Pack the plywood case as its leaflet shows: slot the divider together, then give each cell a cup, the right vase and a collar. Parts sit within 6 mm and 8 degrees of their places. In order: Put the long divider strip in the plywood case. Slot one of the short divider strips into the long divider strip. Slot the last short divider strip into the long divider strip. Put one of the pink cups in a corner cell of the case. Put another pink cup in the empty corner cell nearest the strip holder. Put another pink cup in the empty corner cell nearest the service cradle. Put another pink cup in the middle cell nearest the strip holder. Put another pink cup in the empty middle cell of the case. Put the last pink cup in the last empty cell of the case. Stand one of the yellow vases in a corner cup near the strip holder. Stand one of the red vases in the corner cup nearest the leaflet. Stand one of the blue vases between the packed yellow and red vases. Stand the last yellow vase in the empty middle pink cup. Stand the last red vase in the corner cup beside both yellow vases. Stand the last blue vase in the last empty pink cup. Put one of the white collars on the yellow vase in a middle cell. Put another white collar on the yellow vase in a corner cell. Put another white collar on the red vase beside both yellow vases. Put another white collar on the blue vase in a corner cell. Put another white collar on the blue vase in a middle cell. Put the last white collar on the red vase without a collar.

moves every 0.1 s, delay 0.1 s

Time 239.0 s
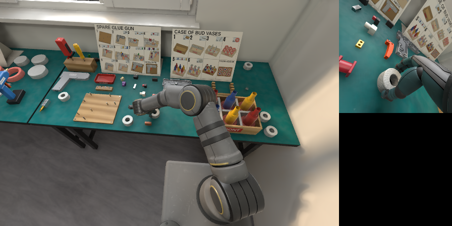C557 R478686372500600500548500588052t512505604i518570605m504571605e521589320 E504557

Rt501508500i500495500m499497500
hold
hold
R501487500
R501473500
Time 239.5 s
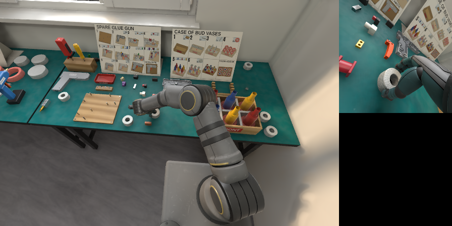C557 R478686372500600500548500588052t513506604i518570605m503570606e521588320 E504557

R501456500e512474493
R501446500500501500500e514470491
R506439500500503500500e516467488
R512439498500506500500e517466485
R529449495500507500500
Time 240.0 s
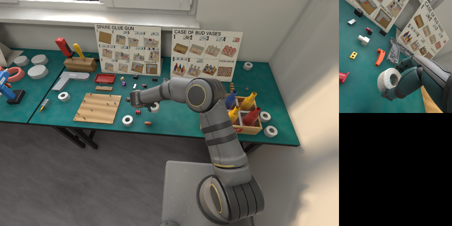C557 R479666372500600500550500587052t513506604i518570605m503570606e527575315 E504557

R546462492500508500500
R559473491500508500500
R565479490499508500500
R566481490499508500500
R566482490499508500500e528473469
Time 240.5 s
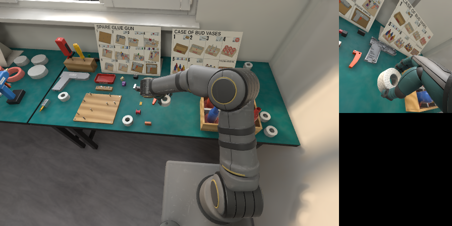C557 R500651369500600501559500581052t513506604i518570605m503570606e540560305 E504557

R566482490500508499500e524475467
R566482489499508499500e520477465
R566482489499508499500
R565482489499508500500
R565482490500508500500
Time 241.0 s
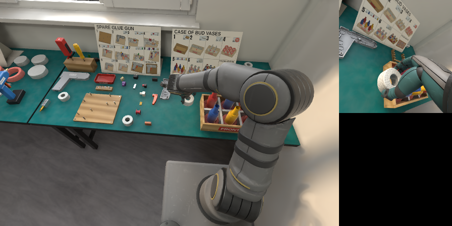C557 R528644365500600500568500573052t513506604i518570605m503570606e548550289 E504557

R565482490500508500500
R566482490500508499500
R566482490500507499500
R565482490500507500500
R565484489500508500500
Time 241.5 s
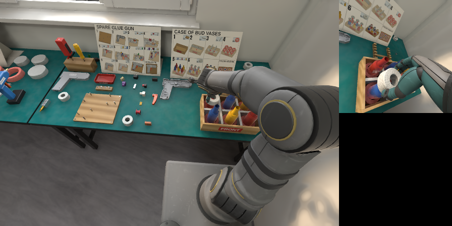C557 R556636361500600501576500565052t513506604i518570605m503570606e547545276 E504557

R564492490500509500500
R560503490499509499500
R546520493499509500500
R529532496500508500500
R513528498
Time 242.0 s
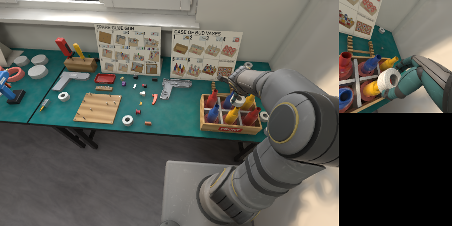C557 R580637357499600500584501555052t513506604i518570605m503570606e552546277 E504557

Rt499508500i499495500m501497499
hold
R500501500
hold
hold
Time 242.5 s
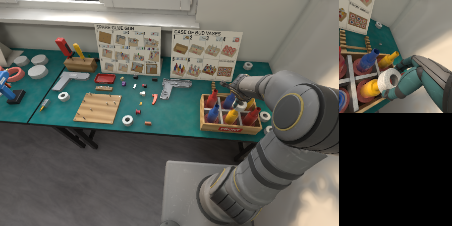C557 R582642357500600500585500552051t512506604i518570606m504570605e553547279 E504557

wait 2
R501503501
R501507501
R501510501501500500500
R500512501t501508500e508504506
R500515501
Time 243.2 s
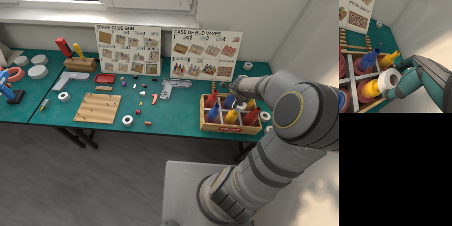C557 R582645357500600501585500552051t512506604i518570606m504570605e555548281 E504557

R500518500
R500521500
R500521500
R500519500
R501515500
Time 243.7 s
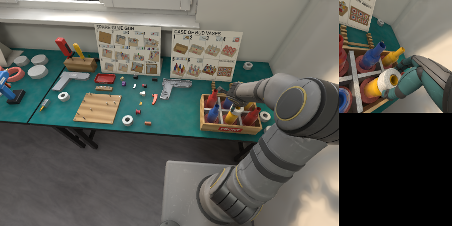C557 R582653357500600501585500552052t512506604i518570606m504570605e559550286 E504557

R501509500
hold
R500501500
hold
hold
hold
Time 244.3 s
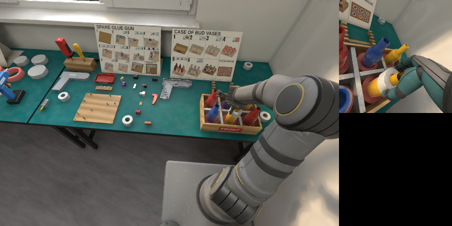C557 R582656357500600501585500552052t512506604i518570606m504570605e560551287 E504557

hold
Rt501504500i500497500m500499500
Rt499500500i500499500m500499500
Rt500499500i500501500m500501500
Rt500498500i500502500m500502500
Rt500498500i500503500m500503500
Rt500497500i500503500m500503500
Rt500495500i500508500m500508500
hold
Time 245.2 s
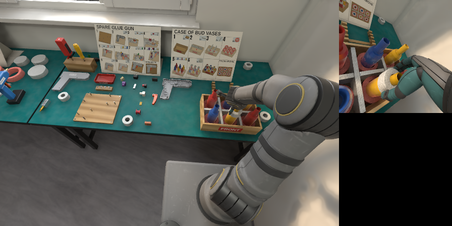C557 R582656357500600501585500552059t512502604i518573606m504573605e560551287 E504557

Rm500505500
hold
hold
hold
Rt501501500
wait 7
R500491501
R500480501t500498500i500502500m500502500
R500463500
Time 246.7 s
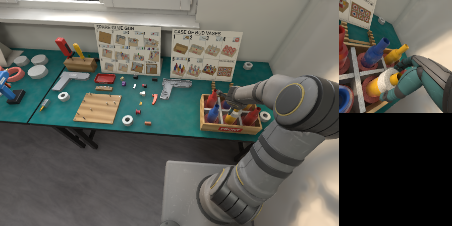C557 R582655357500600501585500552067t513499604i518579606m503579605e558550286 E504557

R500451500t500498500
R500440500
R500436497499499500500
R502444484499494500500
R503458470499487500500
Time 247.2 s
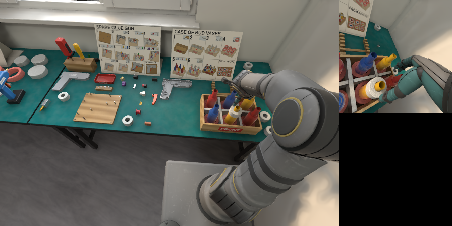C557 R582632356500600501585499553072t513497604i518581606m503581605e547544272 E504557

R509476468499481500500
R514489477500478500500
R522497495500476500500
R529499509500476500500
R534500517499476500500
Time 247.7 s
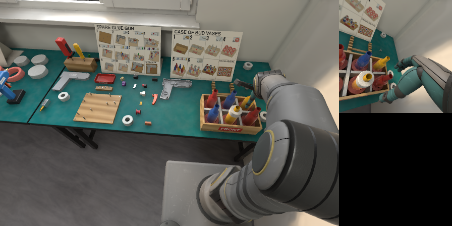C557 R587623348500600501566499575072t513497604i518581606m503581605e541543263 E504557

R538501518499476500500
R541501515500476499500
R544500514500476499500
R551499516501477499500
R557500520501479499500
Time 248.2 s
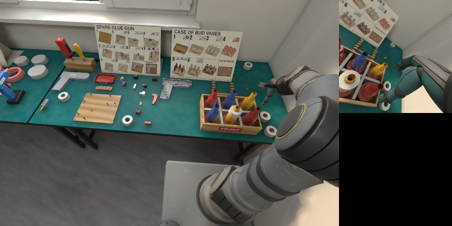C557 R604624354499600499537501593072t513497604i518581606m503581605e555546274 E504557

R563500523501482500500
R563502525500485500500
R560511525500487500500
R552524522501489499500
R536542515501493499500
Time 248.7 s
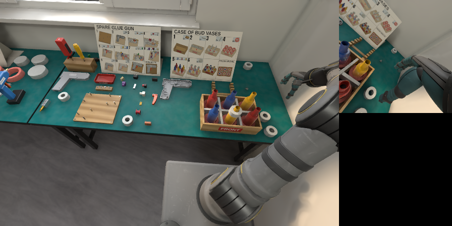C557 R630625364499600499512501599072t513497604i518581606m503581605e577560288 E504557

R518556508
R506566503
R500569501
R500570500
R499569500
